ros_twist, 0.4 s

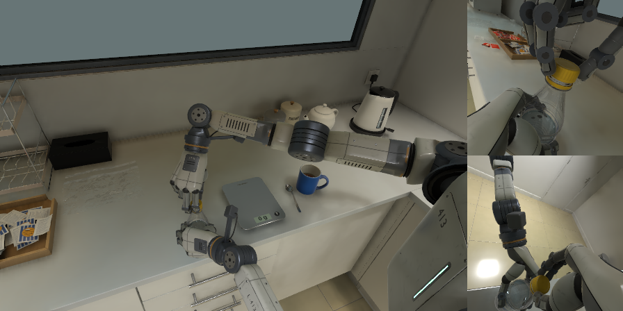R 554 -60 221, -1 0 -100, -17 98 0, 24, tips 15 27 124, 24 65 125, 6 66 125, -10 43 56, -22 42 51. L 561 -78 96, 35 -73 -59, -90 -44 1, 40, tips 15 -21 124, 20 -72 125, 4 -78 125, -13 -83 121, -28 -88 110. Camera 309 338 754, 28 -73 -63, -92 -39 5

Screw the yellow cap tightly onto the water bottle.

right_twist: {linear: {x: -0.001, y: 0.003, z: -0.004}, angular: {x: -0.02, y: 0.01, z: -0.96}}
right_gripper: {position: 0.009}
right_thumb: {thumb_x: 0.000, thumb_y: 0.000, thumb_z: 0.000}
right_index: {index_x: 0.000, index_y: 0.000, index_z: 0.000}
right_middle: {middle_x: 0.000, middle_y: 0.000, middle_z: 0.000}
right_ring: {ring_x: 0.000, ring_y: 0.000, ring_z: 0.000}
right_little: {little_x: 0.000, little_y: 0.000, little_z: 0.000}
left_twist: {linear: {x: 0.000, y: 0.000, z: 0.000}, angular: {x: 0.00, y: 0.00, z: 0.00}}
left_gripper: {position: 0.025}
left_thumb: {thumb_x: 0.000, thumb_y: 0.000, thumb_z: 0.000}
left_index: {index_x: 0.000, index_y: 0.000, index_z: 0.000}
left_middle: {middle_x: 0.000, middle_y: 0.000, middle_z: 0.000}
left_ring: {ring_x: 0.000, ring_y: 0.000, ring_z: 0.000}
left_little: {little_x: 0.000, little_y: 0.000, little_z: 0.000}
